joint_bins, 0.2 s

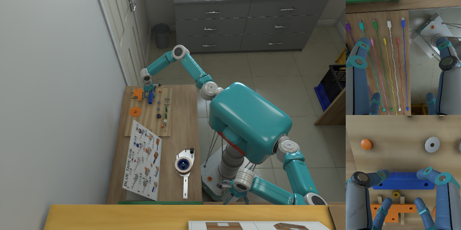R joints 91 120 -126 89 111 -59 -28, 218 -709 61, -1 1 -100, 100 4 -1, 62, tips 0 -38 123, 37 0 123, 0 37 123, -38 0 123. L joints 100 70 -65 112 -65 101 -23, 390 234 305, 0 0 -100, 0 -100 0, 126, tips 0 73 123, 73 0 123, 0 -73 123, -73 0 123. Torso joints 405. Camera 774 310 1476, -33 -44 -83, -75 66 -5

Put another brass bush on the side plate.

127 125 125 127 131 132 128 125 128 128 128 128 128 128 128 128 128 128 128 128 128 128 128 128 128 128 128 255 128 128 128 128 128 128 128 128 128 128 128 128 128
